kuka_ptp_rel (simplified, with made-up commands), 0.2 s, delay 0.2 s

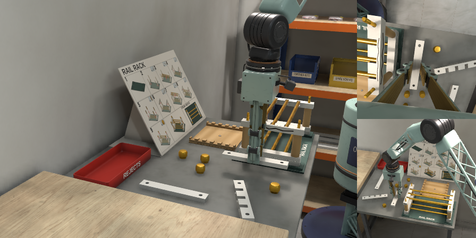R joints 7 37 101 0 43 62, 796 -93 870, -2 0 -100, 93 36 -2, 27. Torso joints 14. Base. Camera 1700 452 1316, -69 -65 -32, -69 72 3

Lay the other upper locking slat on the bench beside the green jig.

PTP_REL {A1 0.02, A2 0.06, A3 0.06, A4 0.01, A5 -0.12, A6 -0.02}
GRIP(14.9)
